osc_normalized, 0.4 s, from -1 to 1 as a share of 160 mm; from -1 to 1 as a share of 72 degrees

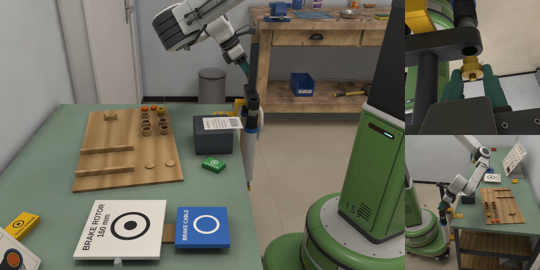R 190 -418 137, -54 21 -82, -36 -93 0, 30. Base. Camera 840 590 558, -36 -79 -49, -91 42 0

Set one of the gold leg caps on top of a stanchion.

[0.007, -0.004, -0.127, 0.000, 0.000, -0.006, 0.56, 0.000, 0.000, 0.000]
